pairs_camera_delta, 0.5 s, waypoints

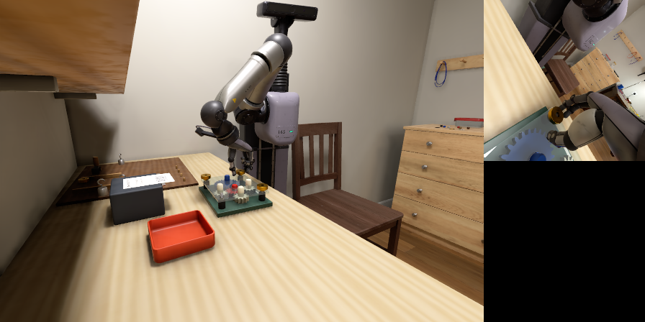R -6 30 696, 0 97 25, 77 -16 62, 36, tips 13 17 105, 21 68 106, 5 65 105, -8 34 55. Base. Camera 1043, 0 -97 -25

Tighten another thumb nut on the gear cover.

position x=-19 y=-5 z=+21 rotation rx=-0.2 ry=+0.1 rz=+0.1 grip=-4 thumb thumb_x=+0 thumb_y=-1 thumb_z=+0 index index_x=-2 index_y=-7 index_z=+0 middle middle_x=+0 middle_y=-4 middle_z=+0 ring ring_x=+0 ring_y=+0 ring_z=+0 | base forward=+0 left=+0 turn_left=+0.0
